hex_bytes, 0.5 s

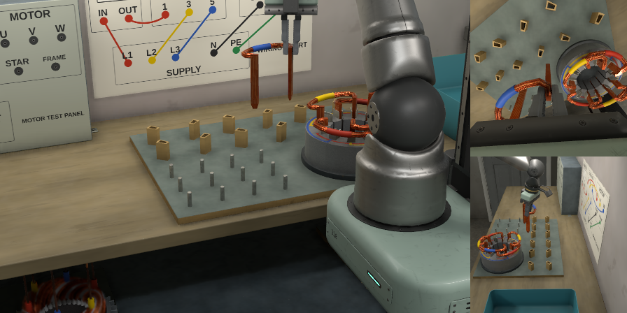R 111 500 1626, -2 98 -22, 99 -1 -10, 10. Base. Camera 1532, -1 42 91, 100 2 0

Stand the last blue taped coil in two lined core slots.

662A0A68B70880E3A0FFF800800800
